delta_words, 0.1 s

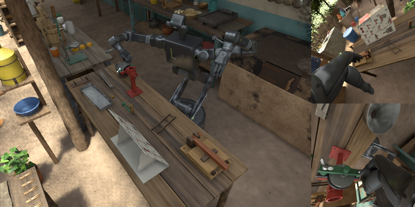R -267 952 1566, 59 34 -73, 13 86 50, 0, tips 21 44 80, 17 49 125, 6 44 75, -10 40 66, -22 39 60. L 349 774 1131, 0 100 0, 62 0 78, 96, tips 15 12 123, 21 -106 124, 4 -106 125, -13 -107 122, -28 -104 102. Base. Camera 1171, -3 67 74, 100 5 0

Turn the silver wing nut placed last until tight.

R left 6 down 17 near 5 tipaway 0t500500500i499503501m500500500r500500500l500500501 L tipaway 0t500500500 B500500500
